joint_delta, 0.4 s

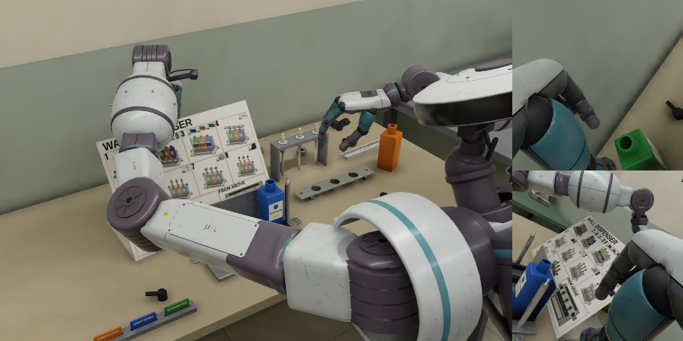R joints 104 62 -62 122 99 -39 -12, 662 -77 1013, 20 43 -88, 36 80 48, 25, tips 21 26 153, 22 89 155, 8 54 93. L joints 113 34 -53 67 67 -76 2, 982 242 996, -1 0 -100, -91 40 1, 26, tips 22 -26 154, 22 -90 154, 9 -54 93. Torso joints 317. Base. Camera -361 625 1671, 77 -36 -52, -44 -90 -2

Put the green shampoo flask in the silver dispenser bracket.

R500500500500501500499501t500499500i501500500m500500499 L488501501505494514497501t500500500i500500500m500500500 B500500500
